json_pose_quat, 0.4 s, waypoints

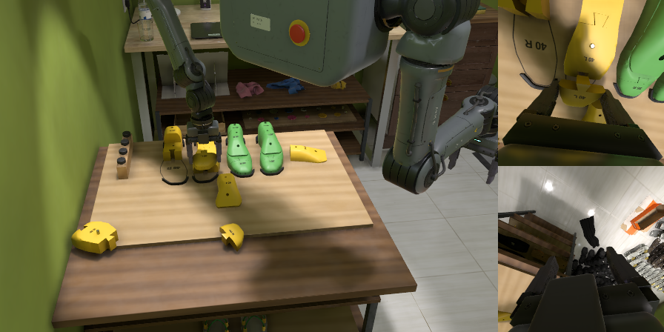R 425 -276 162, 0 0 -100, 0 -100 0, 94. L 56 403 84, 0 0 -100, 76 -65 0, 78. Base. Camera -768 -568 892, 61 57 -55, 68 -73 -1
{"right": {"position": [0.425, -0.276, 0.162], "rotation": [0.000, 1.000, 0.000, 0.000], "gripper": 0.094}, "left": {"position": [0.056, 0.403, 0.084], "rotation": [0.000, 0.909, 0.416, 0.000], "gripper": 0.078}, "base": [0.000, 0.000, 0.000]}

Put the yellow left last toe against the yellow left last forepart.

{"right": {"position": [0.425, -0.277, 0.162]}, "left": {"position": [0.057, 0.403, 0.079], "rotation": [0.000, 0.910, 0.415, 0.000], "gripper": 0.068}}
